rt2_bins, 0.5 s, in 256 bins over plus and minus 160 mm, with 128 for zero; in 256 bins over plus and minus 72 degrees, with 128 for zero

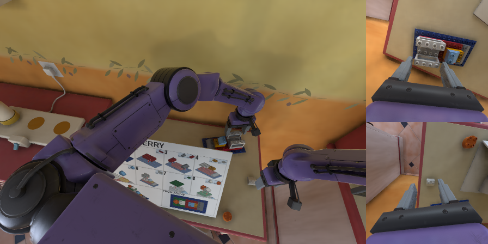R 397 -161 113, 0 0 -100, -56 83 0, 55. L 580 5 81, 0 0 -100, -56 83 0, 71. Base. Camera 114 33 739, 50 26 -82, 46 -89 0

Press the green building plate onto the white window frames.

0 128 128 128 128 128 128 107 106 211 151 128 128 123 87 128 128 128
